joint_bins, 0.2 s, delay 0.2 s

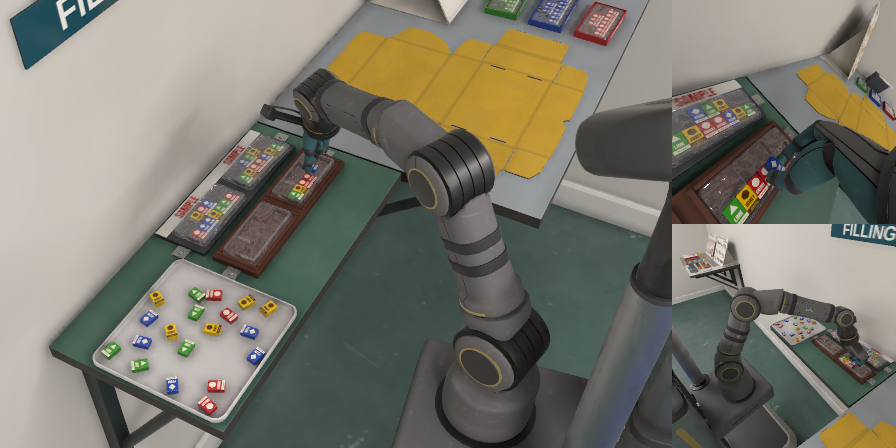R joints 22 20 -17 91 -13 50 65, 440 -311 848, 14 21 -97, -2 -98 -21, 5, tips 13 26 104, 13 51 106, 6 38 56. Torso joints 374. Base. Camera 72 717 1829, 21 -66 -72, -95 -31 1

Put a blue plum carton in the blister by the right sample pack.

129 130 128 126 129 130 128 0 128 128 128 128 128 128 128 128 128 128 128 128 128
